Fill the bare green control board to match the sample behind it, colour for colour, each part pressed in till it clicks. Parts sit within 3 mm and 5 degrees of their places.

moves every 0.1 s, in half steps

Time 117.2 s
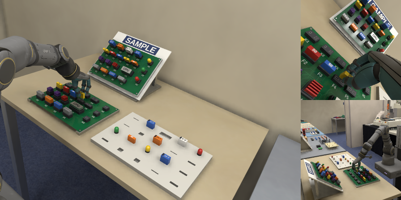C531 R452633467501600501563498578004t513531604i520547606m505548605e426563370

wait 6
R502498498
hold
hold
hold
R500500498502502500500
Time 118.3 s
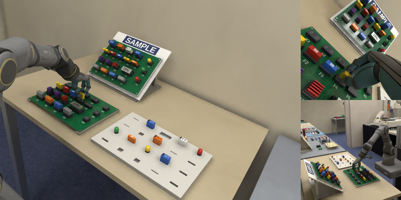C531 R452634467501600502563498578004t513531604i520547606m505548605e427563370

R500500498504504498500
R500504498
R500510498504502500500
R502516498
R502520498
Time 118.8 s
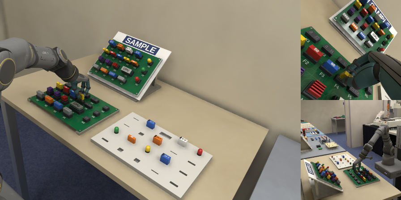C531 R451635467502600504564496577004t513531604i520547606m505548605e426563370

R502524500
R502528500
hold
hold
R502506498
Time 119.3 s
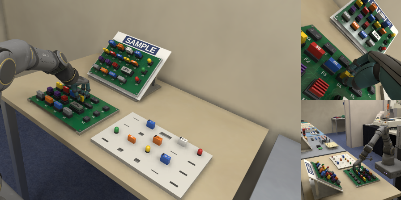C531 R451637467502600505564495577004t512531604i520547606m505548605e426563370

R500496498
R500494498
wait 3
R502498500t503514495i498492497m499493497
R502500500t501505499i500497499m500498499
Rt500499500i500501500m500501500
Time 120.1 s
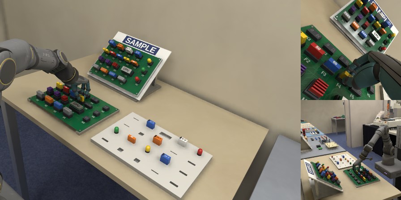C531 R451637467501600504564496577006t513530605i520548606m505549606e426563370

R502498500t500499500i500501500
R500486500t500499500i500502500m500502500
R504472496t500498500i500502500m500502500
R522460479t500495500i500507500m500505500
R547458457498498500500t500489499i500511499m500510499
R574468434t500491500m500508500
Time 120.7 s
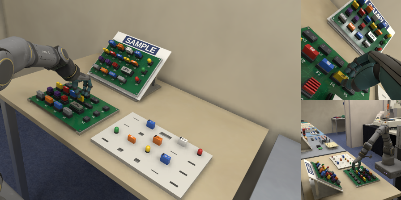C531 R454632464501600504564496577018t512525605i520555606m505555605e426562367

R590478418
R598486410498498500500i500502500m500502500
R600492406498496500500
R602498404
R602500404496496502500
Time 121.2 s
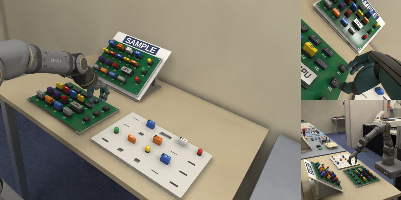C531 R472629447501600503562497578029t512518605i520560605m505560605e427559356

R602504404
R604506404
R602508406498496500500
R602510406
R594514414498496500500
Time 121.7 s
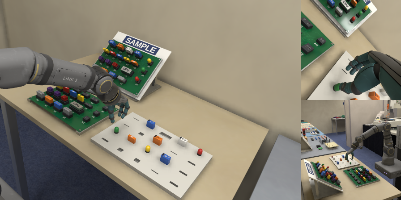C531 R492630428500600501560499580030t512518605i520560605m505560605e428558351

R584516424
R561518443498498500500
R541516461
R522512479
hold
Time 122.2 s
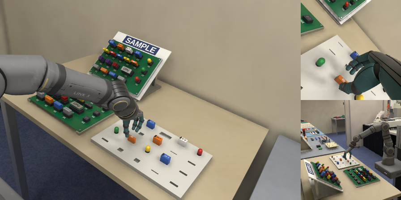C531 R504633417500600501559500580030t512518605i520560605m505560605e432559351

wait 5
R500500502
hold
hold
hold
R502516502t501505500i500498500m500497500
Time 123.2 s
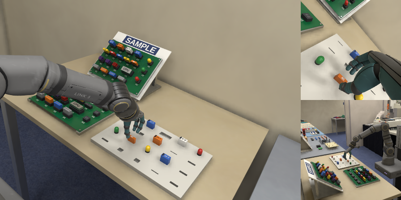C531 R505634417500600500559500580029t512518605i520560605m505560605e432559351

R502532502498498500500t501507500i500495500m500495500
R502540502t500507500m500495500
R502536500t500506500i500495500m500495500
R502522500500500500500t500505500i500495500m500495500
Rt500506500i500495500m500495500
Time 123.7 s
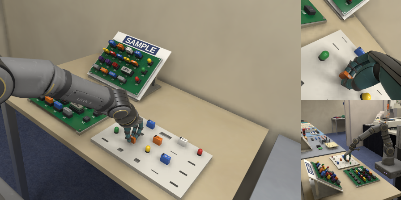C531 R505640417500600500559500581013t513528605i520553605m505553605e434559353

Rt500506500i500495500m500495500
Rt500506500i500495500m500495500
Rt500503500i500495500m500495500
R500498500t500505498i499498499m500498499
R500490500t501513495i499496498m499496497
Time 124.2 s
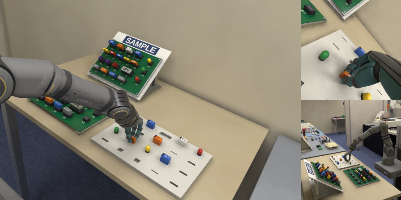C531 R505640417500600500559500581006t513531605i520549606m506549606e434559353

R498476502t502520492i498493497m499493496
R484458518t502521491i498491496m499491495
R463448537t502519492
R437448565
R414458584500502500500
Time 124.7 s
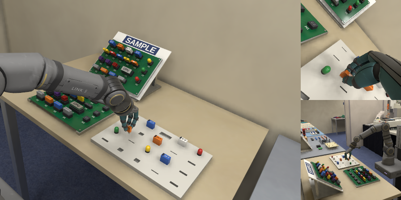C531 R498632423500600500559500581004t513533605i519549605m505549605e431559352

R400468598502504500500m500491496
R394478604
R392486606502504500500
R392494606502504500500
R392502606
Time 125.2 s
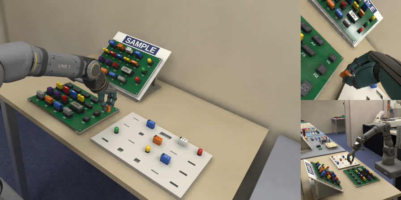C531 R477628444500600500561500579004t513533605i519549605m506549605e427559355

R394510604502504500500
R406520592502504500500
R422526576502504498500
R449528549
R471524527502502500500
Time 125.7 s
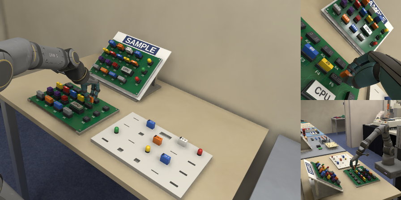C531 R461632460501600501563499578004t513533605i519549605m506549605e427561364

hold
hold
R500502500
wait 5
R504500498
hold
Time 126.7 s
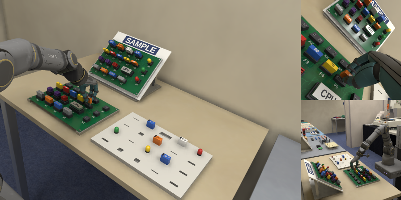C531 R460634460501600501563499578004t513533605i519549605m506549605e427562366

hold
hold
hold
R500498498500492498500
R498500498500486496500
R498504498500486496500
